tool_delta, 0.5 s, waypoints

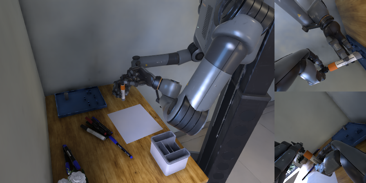R -47 533 770, 16 10 -98, -99 5 -16, 12, tips 17 31 123, 25 59 125, 6 60 125, -14 43 56. L -38 442 760, -96 0 -29, 27 30 -91, 6, tips 17 -29 124, 25 -60 125, 6 -44 67, -13 -41 59. Base. Camera 625, 3 56 83, 100 -5 0

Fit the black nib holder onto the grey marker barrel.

R501500499501500500488t502516495i499490497m500495498r500500500 L506502500500500500494t501495499i500505499m500500501r500499499 B500500501
